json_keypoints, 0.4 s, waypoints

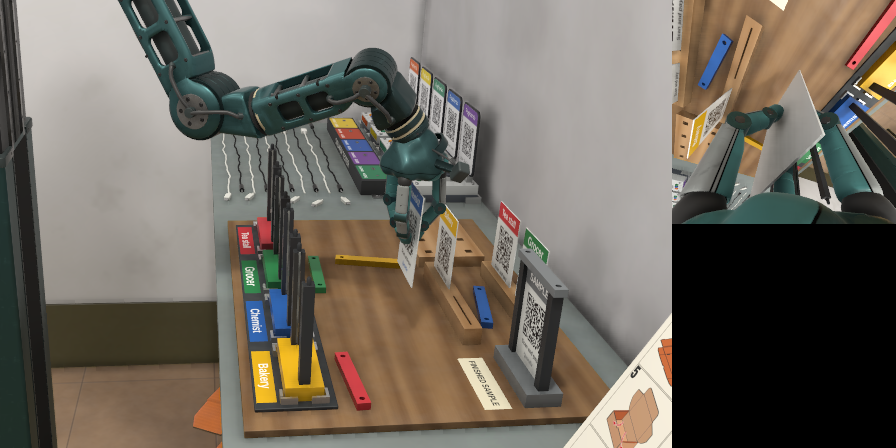R 516 -207 167, 0 0 -100, -100 1 0, 0, tips 0 -9 153, 6 4 152, -6 4 152. Base. Camera 202 -1348 633, 16 92 -36, 99 -16 5
{"arm": {"points": [515.5, -207.6, 287.0, 526.0, -207.6, 167.1, 506.0, -207.4, 167.0], "thumb": [0.0, -9.0, 153.1], "index": [6.3, 3.6, 152.1], "middle": [-6.3, 3.7, 151.9]}, "base": [0.0, 0.0, 0.000]}

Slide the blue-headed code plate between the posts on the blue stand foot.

{"arm": {"points": [382.3, -196.1, 358.6, 396.6, -196.2, 238.6, 367.4, -195.9, 238.7], "thumb": [0.0, 9.6, 142.3], "index": [-12.8, -7.3, 138.0], "middle": [12.4, -7.2, 138.2]}}
